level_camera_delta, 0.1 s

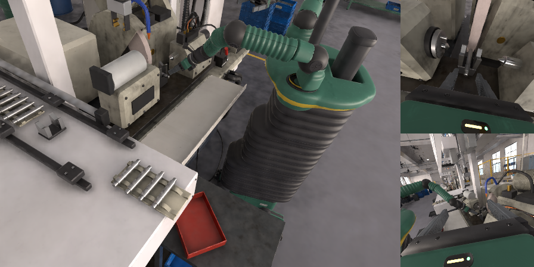R 325 499 1561, -76 7 -65, -65 -2 76, 110. L -53 790 1276, -63 69 34, 48 0 88, 50. Base. Camera 1878, 8 70 71, 99 -12 0

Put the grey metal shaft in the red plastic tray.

R500500500500500500500 L496506502 B500500500
